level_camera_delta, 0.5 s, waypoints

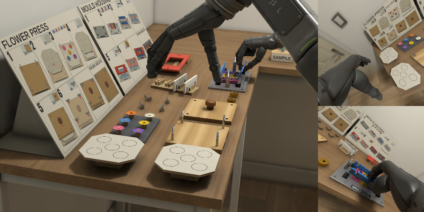R 299 486 1608, -38 92 10, -89 -39 24, 0, tips 15 38 124, 24 54 125, 6 53 125, -10 43 56, -22 42 51. L 59 282 885, 0 100 0, 97 0 -26, 96, tips 15 12 123, 21 -106 124, 4 -106 125, -13 -107 122, -28 -104 102. Base. Camera 1340, 1 37 93, 100 -3 0

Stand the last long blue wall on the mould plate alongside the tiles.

R500505497502498503499t502515495i498494498m500492496r500500500l501499500 L500500500500500500500 B500500500
